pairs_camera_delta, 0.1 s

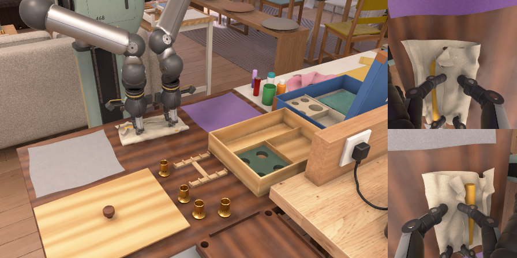R -201 -3 1219, -7 73 68, -40 -65 65, 16, tips 0 -17 144, 23 102 129, 0 16 146, -23 102 129. L -90 -31 1261, -8 73 68, 39 65 -66, 18, tips 0 18 144, 23 -103 129, 0 -18 146, -23 -98 133. Base. Camera 1505, 0 -84 -55

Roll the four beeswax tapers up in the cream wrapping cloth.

R: position x=-1 y=-1 z=+1 rotation rx=+0.2 ry=+0.0 rz=+0.0 grip=+36 thumb thumb_x=+0 thumb_y=-24 thumb_z=+0 index index_x=+0 index_y=+0 index_z=+0 middle middle_x=+0 middle_y=+16 middle_z=+0 ring ring_x=+0 ring_y=+0 ring_z=+0 | L: position x=+0 y=-1 z=+0 rotation rx=-0.1 ry=+0.0 rz=+0.0 grip=+28 thumb thumb_x=+0 thumb_y=+18 thumb_z=+0 index index_x=+0 index_y=+0 index_z=+0 middle middle_x=+0 middle_y=-7 middle_z=+0 ring ring_x=+0 ring_y=-5 ring_z=-4 | base forward=+0 left=+0 turn_left=+0.1
